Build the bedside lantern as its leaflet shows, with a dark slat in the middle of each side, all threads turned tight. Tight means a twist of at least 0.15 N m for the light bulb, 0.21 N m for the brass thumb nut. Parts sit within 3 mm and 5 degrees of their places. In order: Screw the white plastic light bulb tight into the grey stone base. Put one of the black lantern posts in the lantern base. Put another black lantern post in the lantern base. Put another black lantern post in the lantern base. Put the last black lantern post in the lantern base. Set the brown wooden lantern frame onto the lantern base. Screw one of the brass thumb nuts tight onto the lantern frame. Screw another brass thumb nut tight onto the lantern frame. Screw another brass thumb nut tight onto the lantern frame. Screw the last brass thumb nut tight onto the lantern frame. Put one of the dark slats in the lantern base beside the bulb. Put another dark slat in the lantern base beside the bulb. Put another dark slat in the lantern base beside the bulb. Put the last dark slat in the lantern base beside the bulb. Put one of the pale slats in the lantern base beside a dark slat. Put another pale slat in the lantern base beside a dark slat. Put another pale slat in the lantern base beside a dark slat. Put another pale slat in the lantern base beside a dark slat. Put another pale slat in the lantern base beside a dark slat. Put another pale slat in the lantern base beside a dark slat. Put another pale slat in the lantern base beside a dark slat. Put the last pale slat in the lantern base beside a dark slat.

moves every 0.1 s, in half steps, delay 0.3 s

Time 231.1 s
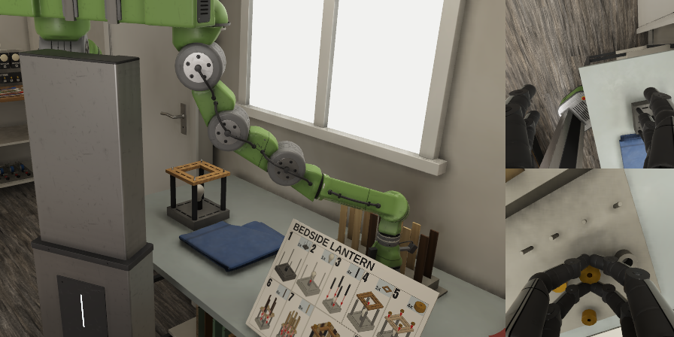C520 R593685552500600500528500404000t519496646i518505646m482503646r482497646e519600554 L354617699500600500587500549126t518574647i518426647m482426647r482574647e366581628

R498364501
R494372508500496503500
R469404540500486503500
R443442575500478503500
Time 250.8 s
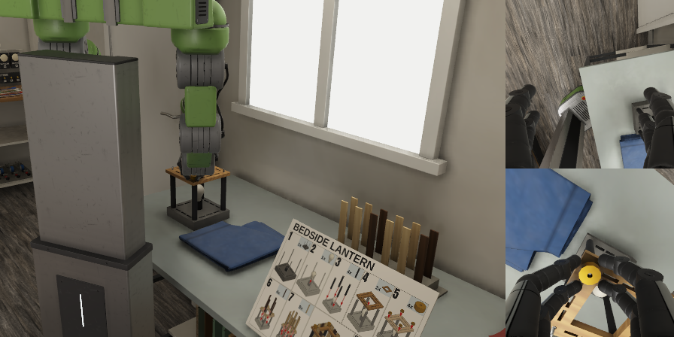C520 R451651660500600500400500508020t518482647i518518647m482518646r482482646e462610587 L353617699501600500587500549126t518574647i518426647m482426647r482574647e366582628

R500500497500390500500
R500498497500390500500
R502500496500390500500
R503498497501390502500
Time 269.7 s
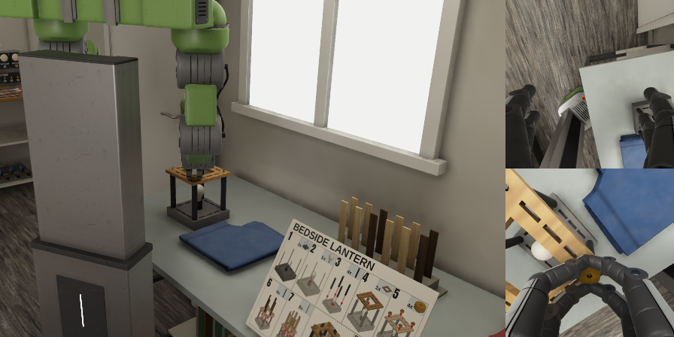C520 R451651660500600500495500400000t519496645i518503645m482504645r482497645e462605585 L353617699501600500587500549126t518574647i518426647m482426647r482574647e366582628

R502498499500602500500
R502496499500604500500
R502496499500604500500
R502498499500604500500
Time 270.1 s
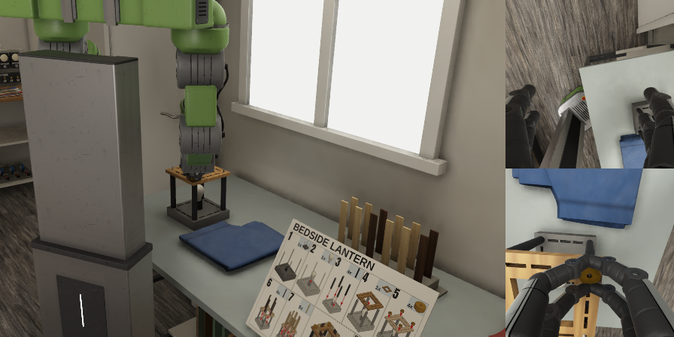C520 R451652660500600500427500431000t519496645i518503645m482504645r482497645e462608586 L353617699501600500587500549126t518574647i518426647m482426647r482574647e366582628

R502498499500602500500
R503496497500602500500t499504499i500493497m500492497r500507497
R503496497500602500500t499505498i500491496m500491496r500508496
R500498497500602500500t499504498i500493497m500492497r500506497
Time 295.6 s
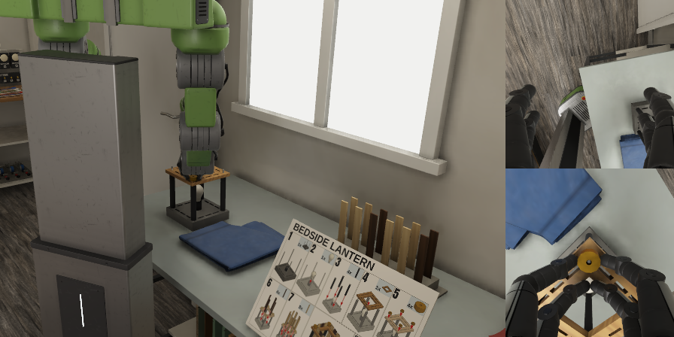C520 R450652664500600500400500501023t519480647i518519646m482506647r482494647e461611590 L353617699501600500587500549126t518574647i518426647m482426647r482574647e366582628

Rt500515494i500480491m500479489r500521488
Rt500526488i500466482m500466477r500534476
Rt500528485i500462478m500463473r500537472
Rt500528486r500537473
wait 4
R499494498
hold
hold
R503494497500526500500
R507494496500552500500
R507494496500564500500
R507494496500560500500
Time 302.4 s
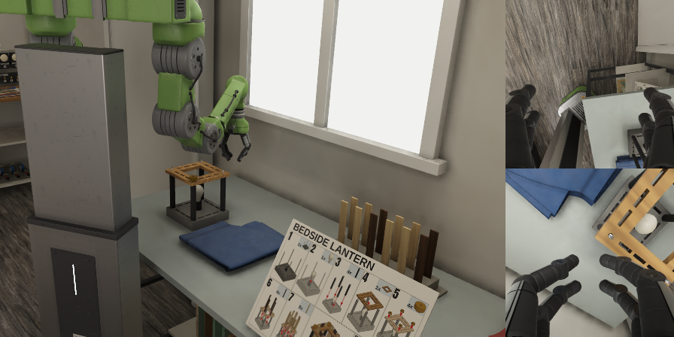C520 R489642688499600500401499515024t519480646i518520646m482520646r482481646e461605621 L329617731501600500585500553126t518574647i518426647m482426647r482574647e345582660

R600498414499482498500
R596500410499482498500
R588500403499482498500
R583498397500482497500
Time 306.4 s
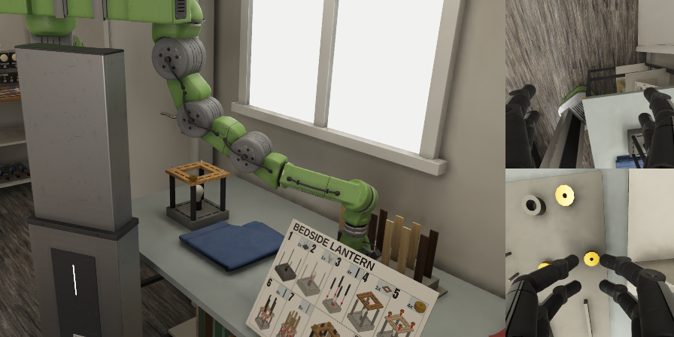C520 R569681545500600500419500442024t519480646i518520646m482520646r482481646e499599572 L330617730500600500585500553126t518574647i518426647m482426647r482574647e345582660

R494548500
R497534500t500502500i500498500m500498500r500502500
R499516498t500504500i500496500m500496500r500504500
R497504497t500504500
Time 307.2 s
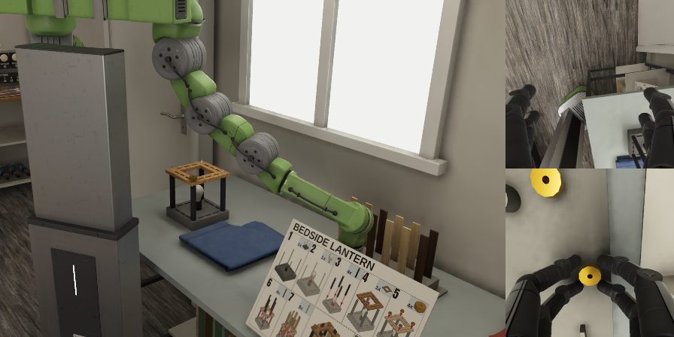C520 R568696545500600500419500442017t519484646i518517646m482516646r482484646e503599570 L330617730500600500585500553126t518574647i518426647m482426647r482574647e345582660

Rt500504500i500496500m500496500r500504500
Rt500504500i500496500m500496500r500504500
Rt500504500i500496500m500496500r500504500
Rt500502500i500496500m500501500r500504500
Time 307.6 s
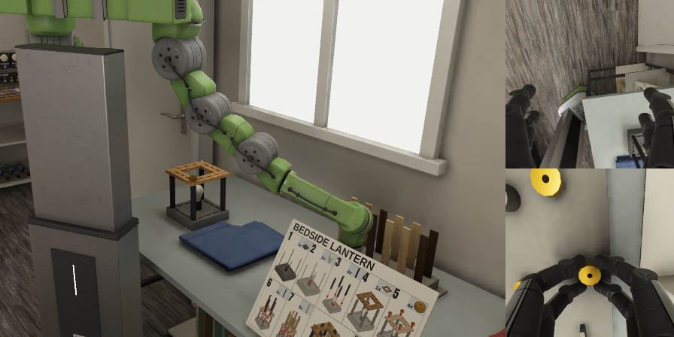C520 R568696546500600500419500442008t519488646i518512646m482512646r482488646e503599571 L330617730500600500585500553126t518574647i518426647m482426647r482574647e345582660

Ri500498499m500497499r500502499
Rt500504498i500493497m500492497r500507497
Rt500508496i500489494m500487494r500511494
R499494498t500508496i500488494m500487494r500512494
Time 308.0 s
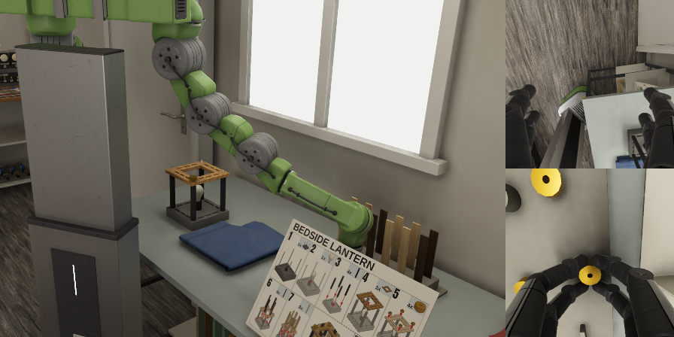C520 R568696546500600500419500442002t519491647i518509647m482511647r482491647e503599571 L330617730500600500585500553126t518574647i518426647m482426647r482574647e345582660

R499474498
R499446498t500507497i500490496m500490496
R496416498
R496390498
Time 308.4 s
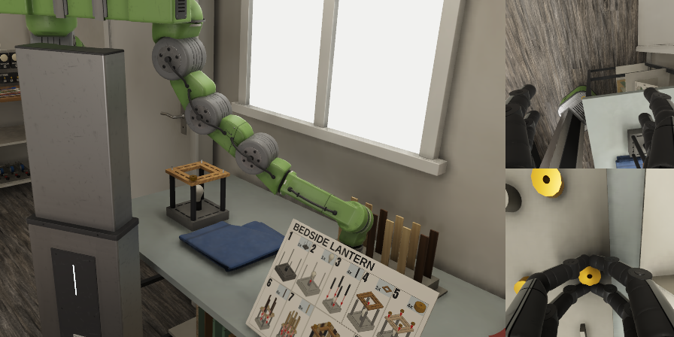C520 R568694546500600500419500442000t519494645i518506645m482506645r482494645e502600571 L330617730500600500585500553126t518574647i518426647m482426647r482574647e345582660

R497376500
R499372498t499502501i500498501m500498501r500502501
R499370498
R497376505501498502500m500498501
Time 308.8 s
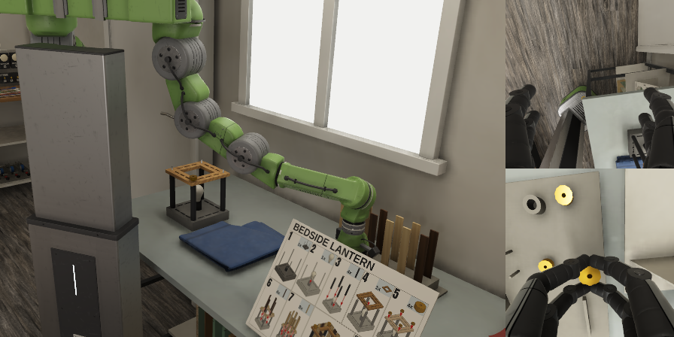C520 R568676545501600500419501442000t519494645i518506645m482506645r482494645e497600573 L330617730500600500585500553126t518574647i518426647m482426647r482574647e345582660

R489398536501486502500t500502498i500496498m500496498r500503498
R477428572500472503500t500505496i500491495m500491495r500508495
R469462603500462503500t500510495i500485493m500485493r500514493
R465486619501458502500
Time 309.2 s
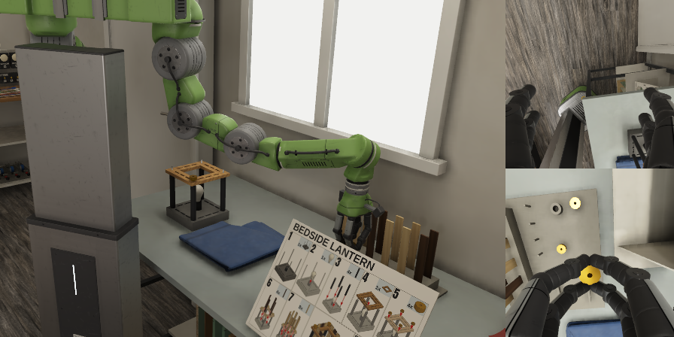C520 R567647549501600500421501438000t518494647i518507647m482507647r482493647e494592575 L330617730500600500585500553126t518574647i518426647m482426647r482574647e345582660

R464498623501454502500
R464500623501452502500
R466500624501452502500
R468500625501450502500
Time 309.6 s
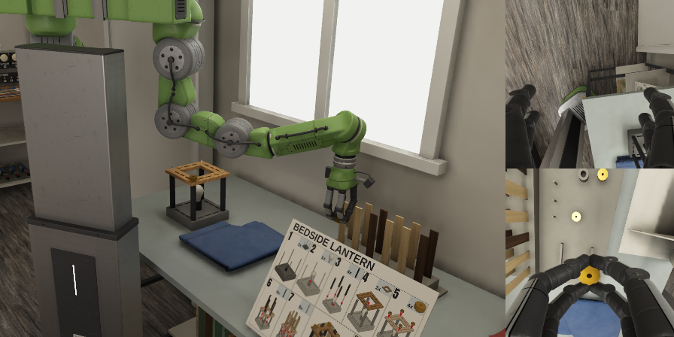C520 R561642570501600500439500420000t519494646i518506646m482505646r482493646e487593583 L330617731500600500585500553126t518574647i518426647m482426647r482574647e345582660

R469500624501448502500
R469500624501448502500
R470500625501446502500
R468500625501444502500
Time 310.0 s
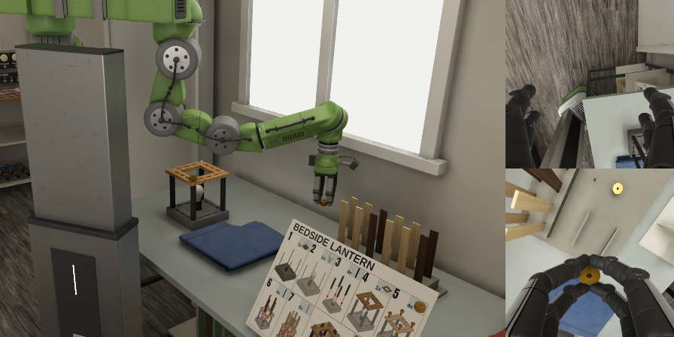C520 R554642597501600499472500404000t519494646i518506646m482505646r482493646e479594592 L330617730500600500585500553126t518574647i518426647m482426647r482574647e345582660

R459498622501444502500
R452498620503444500500
R446498615503444500500
R438500612501442502500
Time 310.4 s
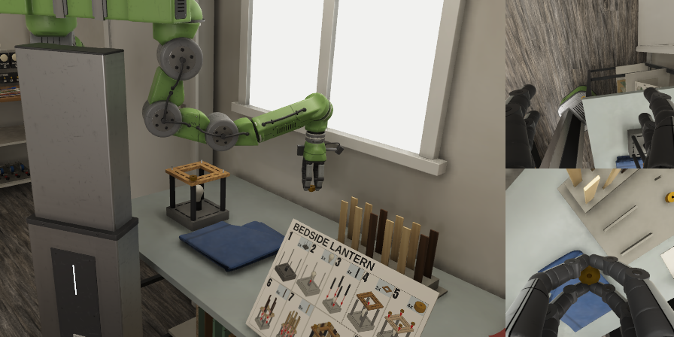C520 R548642624500600499512499401000t519494646i518506646m482505646r482493646e476594600 L330617731500600500585500553126t518574647i518426647m482426647r482574647e345582660

R428500607501442502500
R423498600503444500500
R416498596503444500500
R409498591501444502500
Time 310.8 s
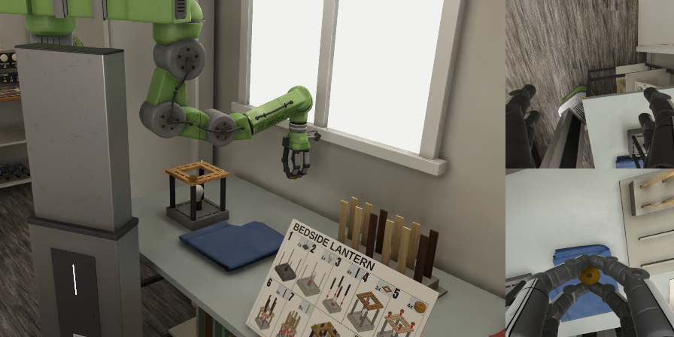C520 R533641652500600499557499418000t519494646i518506646m482505646r482493646e471592608 L330617731500600500585500553126t518574647i518426647m482426647r482574647e345582660

R404498585501444502500
R399498579501446502500
R394498570501446502500
R390498565501444502500
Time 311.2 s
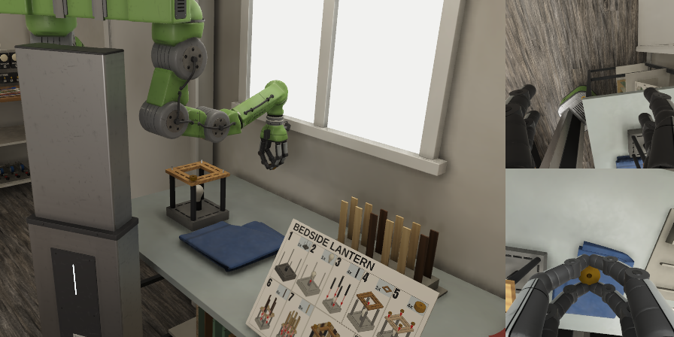C520 R517641670501600499583499444000t519494646i518506646m482505646r482493646e467592612 L329617731500600500585500553126t518574647i518426647m482426647r482574647e345582660

R388500559501444502500
R385498554501444502500
R383498548501446502500
R380498542501448502500
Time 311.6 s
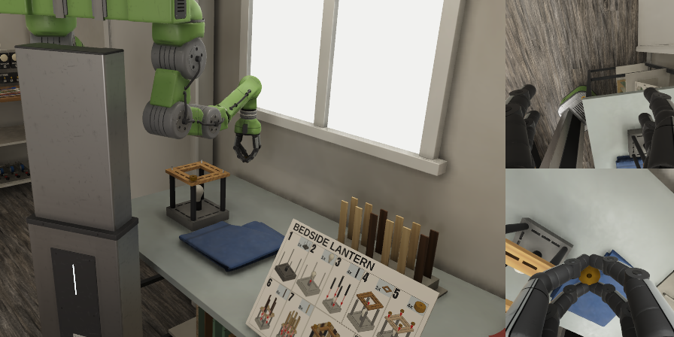C520 R494641686501600500598499482000t519494646i518506646m482505646r482493646e461591616 L329617731500600500585500553126t518574647i518426647m482426647r482574647e345582660

R387500537501450502500
R401502532501454502500
R433512520501470502500
R467524510501486502500
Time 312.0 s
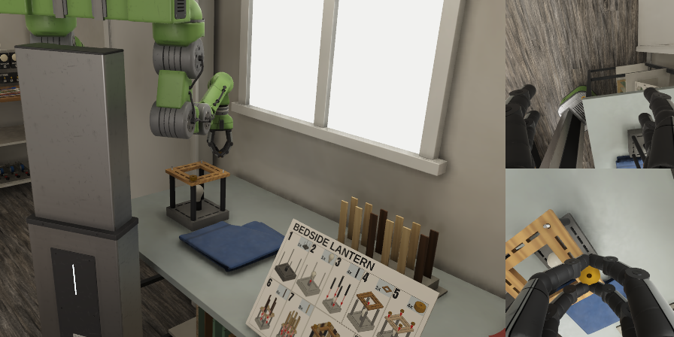C520 R465641697501600500596499526000t519494646i518506646m482505646r482493646e453590622 L329617731500600500585500553126t518574647i518426647m482426647r482574647e345582660

R490520501500494503500
hold
R503498497
hold
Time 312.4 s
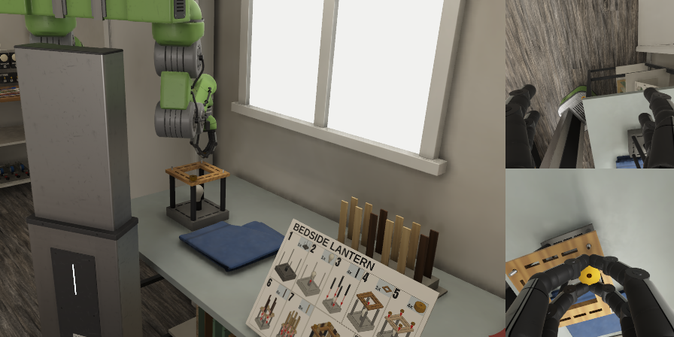C520 R455645701501600500591500541000t519494646i518506646m482505646r482493646e451591624 L329617731501600500585500553126t518574647i518426647m482426647r482574647e345582660

R500498500
R495502510500498500500
R491504521502496499500
R491506523502496499500e498510525
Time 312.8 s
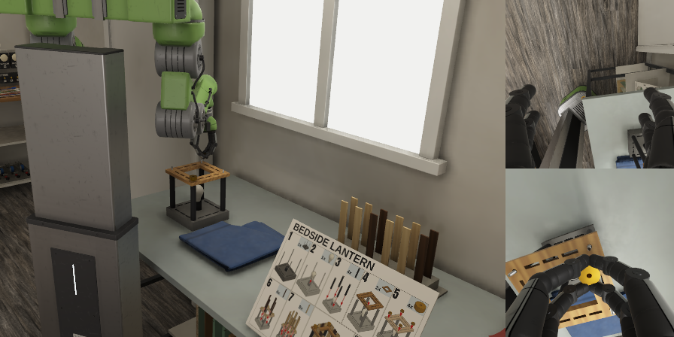C520 R455645701500600500591500541000t519494646i518506646m482505646r482493646e451591624 L329617731501600500585500553126t518574647i518426647m482426647r482574647e345582660

R493510519501496502500e498510523
R495510510
R498508501
hold
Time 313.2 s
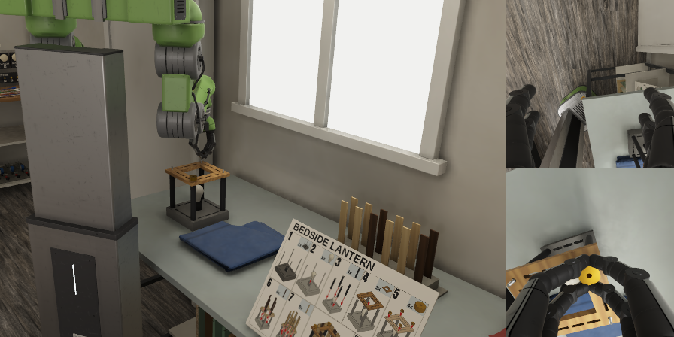C520 R453647706500600500590500544000t519494646i518506646m482505646r482493646e450592629 L329617731501600500585500553126t518574647i518426647m482426647r482574647e345582660

hold
hold
hold
hold
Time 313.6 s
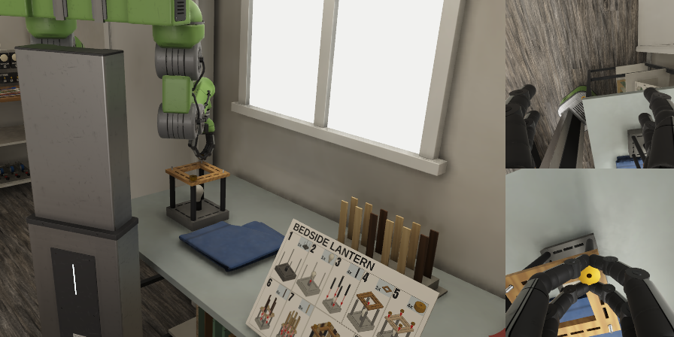C520 R453648706500600500590500544000t519494646i518506646m482505646r482493646e450593629 L329617731501600500585500553126t518574647i518426647m482426647r482574647e345582660

hold
R503500497
hold
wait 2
R500502497
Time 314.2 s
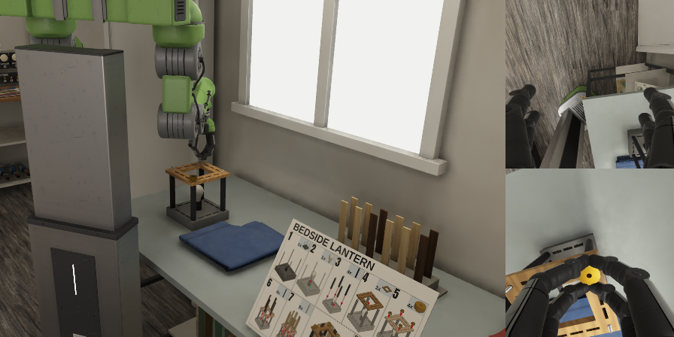C520 R453648706500600500590500544000t519494646i518506646m482505646r482493646e450593629 L329617731501600500585500553126t518574647i518426647m482426647r482574647e345582660

R499504498
R499506498
R500506497
hold
R502500496
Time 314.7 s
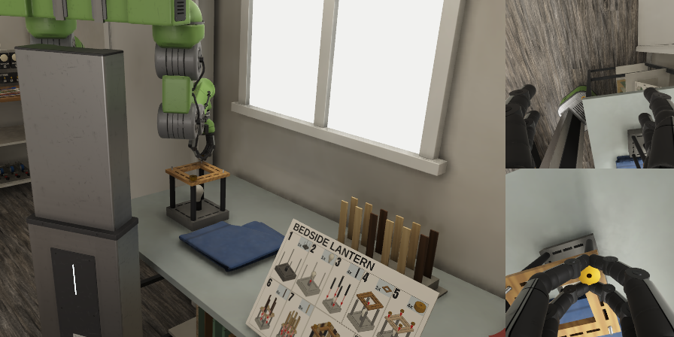C520 R453649707500600500590500544000t519494646i518506646m482505646r482493646e450593629 L329617731501600500585500553126t518574647i518426647m482426647r482574647e345582660

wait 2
R500500497
R500504497
R502504499
R502502499500506500500
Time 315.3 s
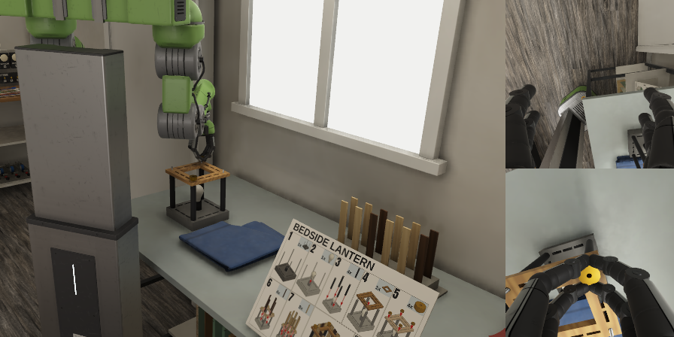C520 R453650706500600500590500544000t519494646i518506646m482505646r482493646e450593629 L329617731501600500585500553126t518574647i518426647m482426647r482574647e345582660

R502500496500544500500
R502500496500586500500t500508497i500489495m500489495r500512495
R500500497500606500500t499507497i500490495m500490495
R500500497500610500500i500489495m500489495r500511495
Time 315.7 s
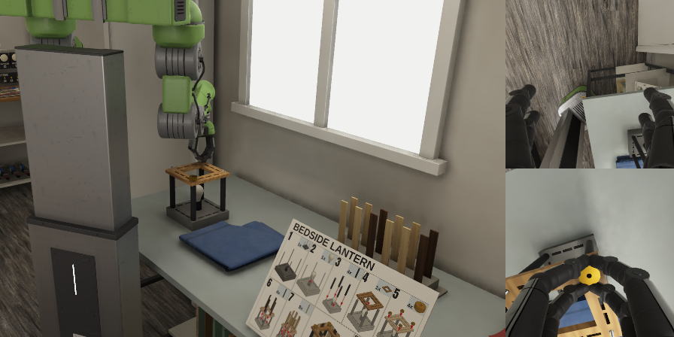C520 R453650706500600500591500542000t519494646i518505646m482505646r482493646e450594629 L329617731501600500585500553126t518574647i518426647m482426647r482574647e345582660

R500500497500610500500
R502500499500610500500t499507497
R502500499500610500500r500511495
R502500499500610500500
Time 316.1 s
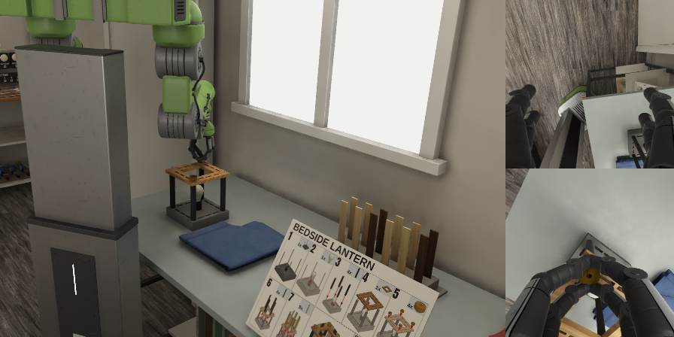C520 R453651706500600500596500472000t519497646i518503645m482503646r482496645e450597629 L329617731501600500585500553126t518574647i518426647m482426647r482574647e345582660

R502500499500608500500
R502500499500610500500m500488494r500511495
R502500499500610500500
R503500497500610500500
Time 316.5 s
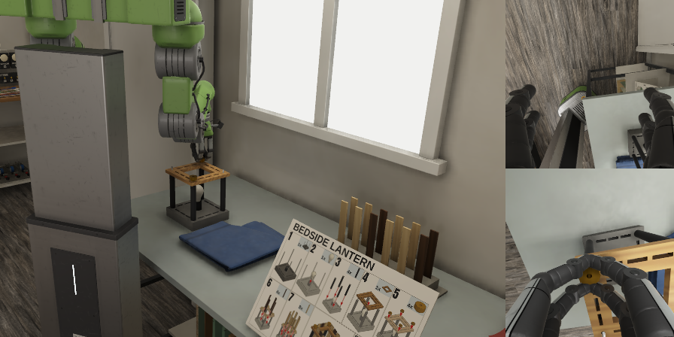C520 R453651706500600500535500406000t519497646i518503646m482503646r482496645e450601630 L329617730501600500585500553126t518574647i518426647m482426647r482574647e345582660

R503500497500608500500
R503500497500608500500
R503500497500610500500
R503500497500610500500
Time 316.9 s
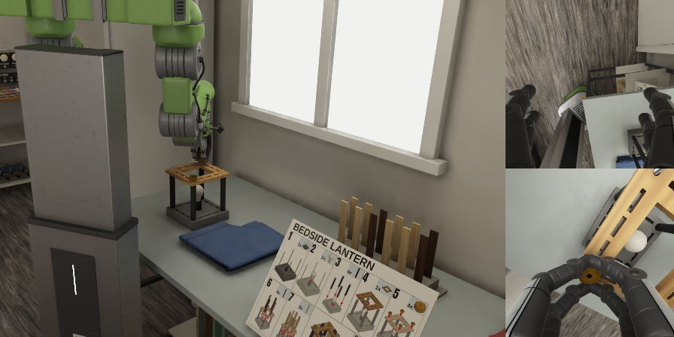C520 R453651706500600500464500407000t519497646i518503646m482503646r482496645e450604631 L329617731501600500585500553126t518574647i518426647m482426647r482574647e345582660

R503500497500610500500
R503500497500610500500
R503500497500610500500
R503500497500608500500
